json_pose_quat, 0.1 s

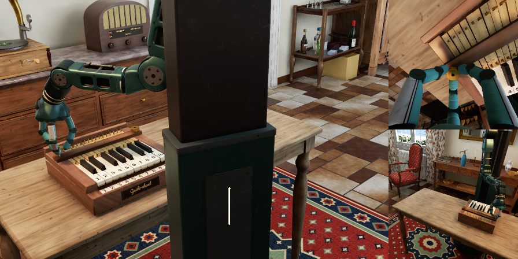R 312 332 128, -1 0 -100, -71 -71 1, 23, tips 0 -20 153, 17 10 153, -17 10 153. Base. Camera -926 364 680, 86 -33 -40, -37 -93 -3
{"arm": {"position": [0.312, 0.332, 0.128], "rotation": [0.002, 0.923, -0.384, -0.006], "gripper": 0.023, "thumb": [0.000, -0.020, 0.153], "index": [0.017, 0.010, 0.153], "middle": [-0.017, 0.010, 0.153]}, "base": [0.000, 0.000, 0.000]}

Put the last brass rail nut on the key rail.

{"arm": {"position": [0.312, 0.333, 0.124], "rotation": [0.001, 0.923, -0.384, -0.006], "gripper": 0.008, "thumb": [0.000, -0.016, 0.151], "index": [0.012, 0.005, 0.150], "middle": [-0.010, 0.006, 0.150]}}
